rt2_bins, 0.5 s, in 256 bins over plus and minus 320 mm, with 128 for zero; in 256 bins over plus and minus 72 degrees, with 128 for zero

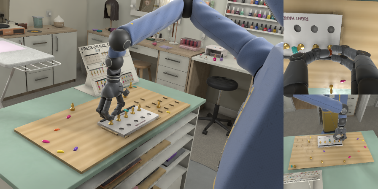R 695 -100 862, 0 0 -100, 17 99 0, 2, tips 0 -14 159, 15 10 160, -15 11 160. Base. Camera 88 861 1443, 41 -83 -37, -88 -47 9

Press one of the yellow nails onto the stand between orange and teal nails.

0 128 128 128 128 128 128 219 128 124 128 128 133 128 128 132 128 128 128 128
